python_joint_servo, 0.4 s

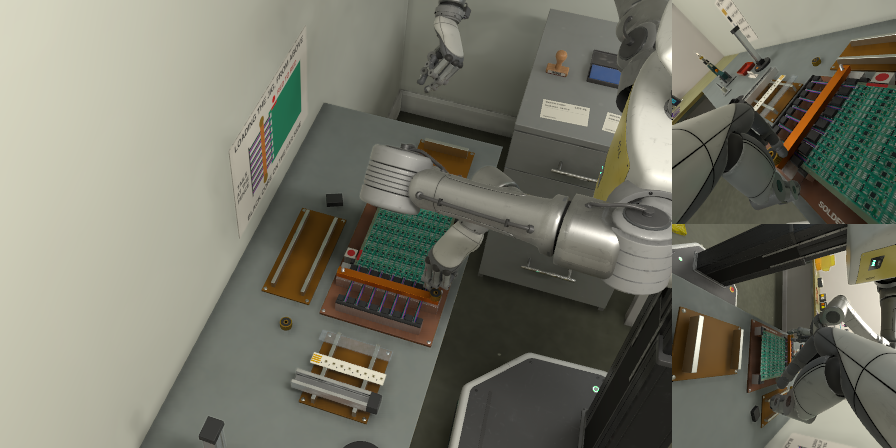R joints 31 87 -45 97 142 -68 -147, 513 -426 211, 48 43 -77, -67 74 0, 3, tips 16 37 135, 17 65 136, 7 47 80, -11 43 71. L joints 87 6 -119 121 72 -90 -159, 376 7 70, 0 0 -100, -47 -88 0, 20, tips 14 -26 134, 17 -77 136, 7 -47 79, -11 -43 71. Torso joints 820. Base. Camera 318 1043 1465, 17 -62 -77, -96 -28 1
right.servo_j([0.543, 1.513, -0.780, 1.691, 2.481, -1.186, -2.565])
right.gripper.move(0.003)
right.move_thumb(0.016, 0.037, 0.135)
right.move_index(0.017, 0.065, 0.136)
right.move_middle(0.007, 0.047, 0.080)
right.move_ring(-0.011, 0.043, 0.071)
left.servo_j([1.524, 0.103, -2.075, 2.112, 1.260, -1.579, -2.767])
left.gripper.move(0.020)
left.move_thumb(0.014, -0.026, 0.134)
left.move_index(0.017, -0.077, 0.136)
left.move_middle(0.007, -0.047, 0.079)
left.move_ring(-0.011, -0.043, 0.071)
torso.move(0.820)
base.move(0.000, 0.000, 0.000)

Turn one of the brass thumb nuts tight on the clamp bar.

right.servo_j([0.544, 1.513, -0.780, 1.693, 2.480, -1.185, -2.563])
right.move_middle(0.006, 0.047, 0.079)
right.move_ring(-0.011, 0.043, 0.070)
left.servo_j([1.475, 0.111, -1.991, 2.067, 1.424, -1.595, -2.584])
left.gripper.move(0.019)
left.move_thumb(0.014, -0.025, 0.134)
left.move_index(0.016, -0.074, 0.135)
left.move_middle(0.007, -0.047, 0.080)
left.move_ring(-0.011, -0.044, 0.070)
